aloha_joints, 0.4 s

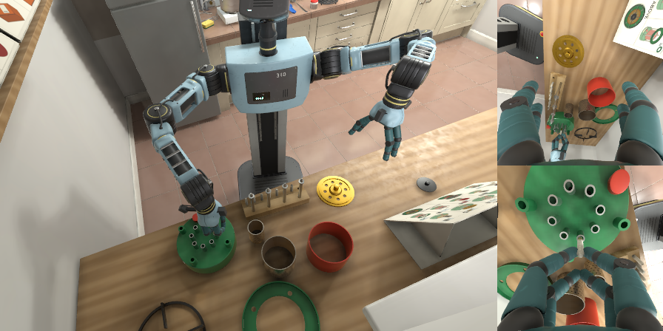R joints 95 40 -99 70 -82 84 42, 580 -253 873, 1 6 -100, -98 22 0, 4, tips 19 -10 130, 19 11 130, -19 6 130, -19 -6 130. L joints 132 63 -110 103 -63 93 67, 453 261 1050, 9 -18 -98, 89 45 0, 112, tips 19 66 131, 19 -66 131, -19 -66 131, -19 66 131. Torso joints 605. Base. Camera 967 -118 1650, -63 -1 -78, 10 99 -9
[2.312, 1.092, -1.922, 1.801, -1.101, 1.616, 1.168, 1.00, 0.019, 0.066, 0.131, 0.019, -0.066, 0.131, -0.019, -0.066, 0.131, -0.019, 0.066, 0.131, 1.665, 0.706, -1.724, 1.228, -1.424, 1.462, 0.732, 0.04, 0.019, -0.010, 0.130, 0.019, 0.011, 0.130, -0.019, 0.006, 0.130, -0.019, -0.006, 0.130, 0.605, 0.000, 0.000, 0.000]

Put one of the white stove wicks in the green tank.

[2.311, 1.092, -1.922, 1.801, -1.101, 1.616, 1.168, 1.00, 0.019, 0.066, 0.131, 0.019, -0.066, 0.131, -0.019, -0.066, 0.131, -0.019, 0.066, 0.131, 1.615, 0.702, -1.736, 1.221, -1.444, 1.408, 0.728, 0.00, 0.019, 0.000, 0.126, 0.019, -0.004, 0.123, -0.019, -0.008, 0.123, -0.019, 0.008, 0.123, 0.605, 0.000, 0.000, 0.000]
